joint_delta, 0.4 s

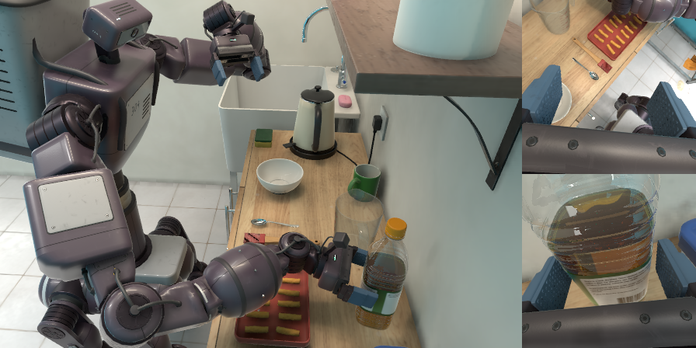R joints 43 53 -41 97 -21 -53 -93, 756 -325 111, 96 -19 -19, -20 -98 0, 94. L joints 74 48 -20 144 -102 88 44, 444 47 409, 38 -67 -64, -84 -54 7, 94. Torso joints 198. Camera 566 -884 761, -6 82 -57, 100 8 0

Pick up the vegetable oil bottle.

R519489497459503523500500 L499500500500500500500500
